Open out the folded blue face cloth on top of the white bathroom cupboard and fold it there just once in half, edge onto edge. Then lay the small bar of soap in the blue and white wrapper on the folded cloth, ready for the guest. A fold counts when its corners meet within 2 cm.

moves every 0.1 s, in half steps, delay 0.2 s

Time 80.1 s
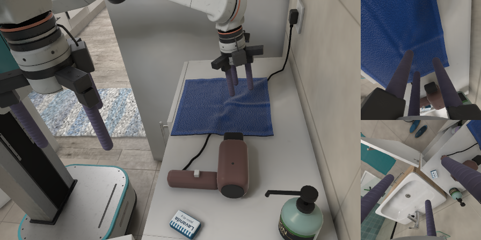C541 R451573332500600500516500599116e356510305 L531621417514599494593485467050e441547476

hold
hold
L485500507500498498500
L469500511499496496500e502464552
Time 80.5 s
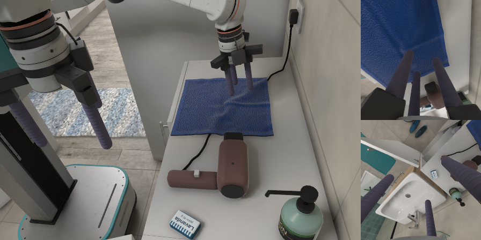C541 R451572332500600500516500599116e356510305 L531621417514599494593485468050e441546476

L462498516499496496500
L462500516497496496500
L464502514497496496500
L456504515499494494500
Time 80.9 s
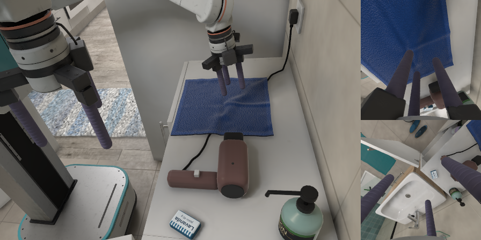C541 R451572332500600500516500599116e356510305 L524621420517598494594482470050e441540485

L444502519499492494500
L433498525499492492500
L426500528499492492500
L424508529499490492500e475450536
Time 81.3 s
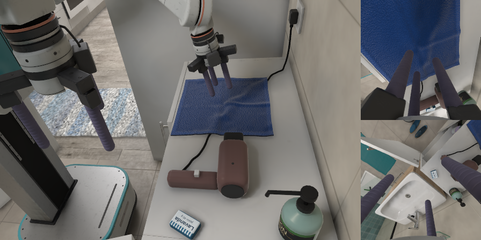C541 R451573332500600500516500599116e356510305 L514623423522597494594477475050e439528495

L425518526499490492500
L427526524499492494500
L436540518499496496500
L451548510
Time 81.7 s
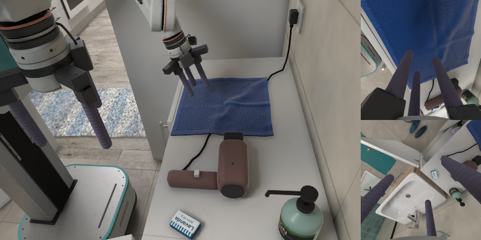C541 R451572332500600500516500599116e356510305 L498625429529595494594470482050e433516503

L472532504
L492510503
hold
L498498500
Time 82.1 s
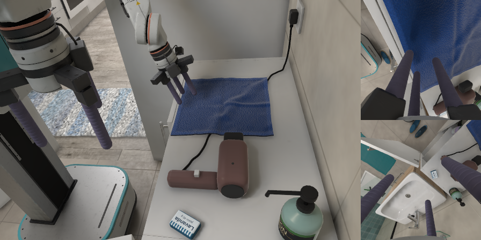C541 R451572332500600500516500599116e356510305 L489633431531595494594469484050e430512501

L496498501
L496508501e507512503
L498518500e510516498
L498522500
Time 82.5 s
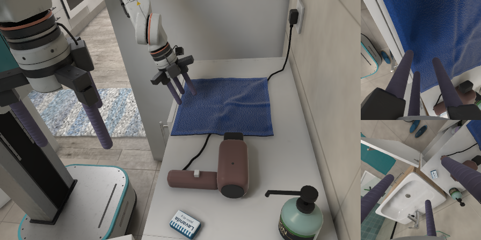C541 R451572332500600500516500599116e356510305 L489633431530595495594469483050e430512501

L498522500
L498514500
L498506500500500500485
hold
